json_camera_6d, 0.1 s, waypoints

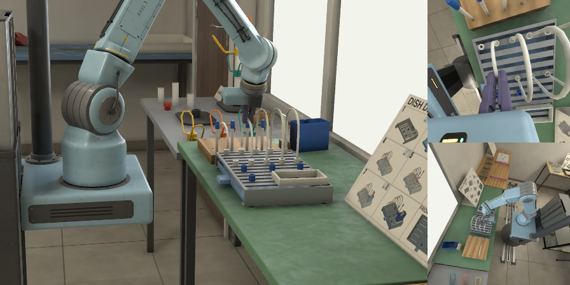R 93 -65 1900, -9 82 56, 98 -2 20, 5. Base. Camera 538, 2 -97 -25
{"arm": {"position": [0.093, -0.065, 1.900], "rotation": [-0.174, -0.569, 0.804, 0.980, -0.022, 0.197], "gripper": 0.005}, "base": [0.000, 0.000, 0.000]}

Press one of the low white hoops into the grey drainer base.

{"arm": {"position": [0.093, -0.061, 1.901], "rotation": [-0.174, -0.569, 0.804, 0.980, -0.022, 0.197], "gripper": 0.000}, "base": [0.000, 0.000, 0.000]}
